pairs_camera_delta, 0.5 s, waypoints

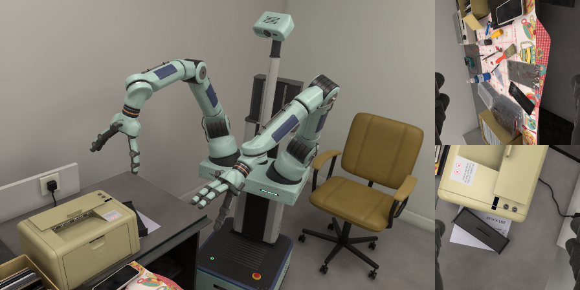R -379 47 1336, -38 88 29, -86 -45 26, 152, tips 0 -92 177, 15 91 178, -15 91 178. L -28 232 1208, -58 74 -33, 32 58 75, 152, tips 0 92 177, 15 -91 178, -15 -91 178. Camera 947, 8 -91 -41

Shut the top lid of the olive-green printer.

done
